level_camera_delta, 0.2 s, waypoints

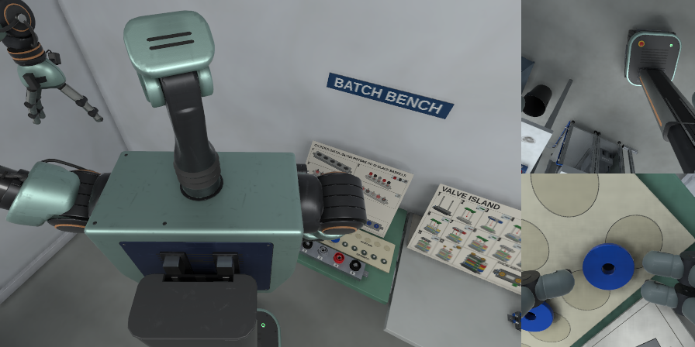R 151 1059 739, 0 100 0, -29 0 96, 46, tips 0 -32 130, 12 31 131, -12 31 131. L -482 436 576, 0 100 0, 100 0 0, 126, tips 0 75 145, 12 -74 147, -12 -74 147. Base. Camera 1882, 1 75 66, 100 -1 0

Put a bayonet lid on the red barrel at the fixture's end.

R501508501500500500499t500500500i500500500m500500501 L500500500500500500500 B500500500
